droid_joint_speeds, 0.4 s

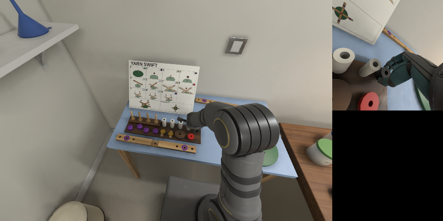R joints -25 22 -6 126 -75 26 118, 462 67 35, 0 0 -100, 86 -51 0, 27, tips 13 19 105, 18 58 105, 3 58 105. Torso joints 514. Base. Camera 16 172 683, 64 11 -76, 17 -99 0

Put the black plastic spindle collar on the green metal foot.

[0.03, -0.08, 0.03, 0.00, 0.12, 0.04, -0.14, 0.89, 0.002, 0.036, -0.012, -0.002, -0.024, -0.006, 0.000, -0.008, -0.003, 0.000, 0.000, 0.000, 0.000]
